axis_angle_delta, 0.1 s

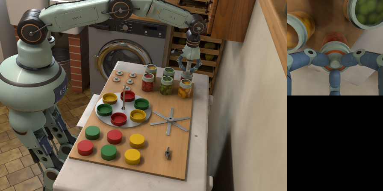R 662 200 97, 0 1 -100, 0 100 1, 22, tips 0 -19 132, 16 9 132, -17 9 132. Base. Camera 632 -1138 885, -11 80 -59, 98 18 8

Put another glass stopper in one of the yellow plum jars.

position: -0.2 -0.1 0.9; rotation: 0.00 0.00 -1.00 0.5; gripper: 2.4; thumb: 0.0 -0.1 0.0; index: 0.1 0.1 0.0; middle: -0.1 0.1 0.0
base: 0.0 0.0 0.0
